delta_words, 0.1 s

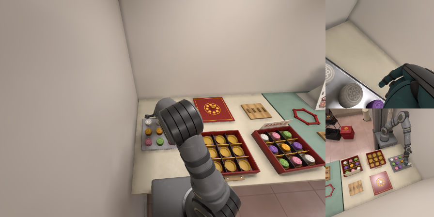R -4 651 513, 0 100 0, 14 0 99, 40, tips 13 3 105, 13 75 105, 5 36 63. Base. Head -5 48. Camera 732, 0 74 68, 100 0 0

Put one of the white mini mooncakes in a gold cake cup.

R left 21 down 19 away 13 ccw 6 open 1t500500500i500500500m500500500 E499500
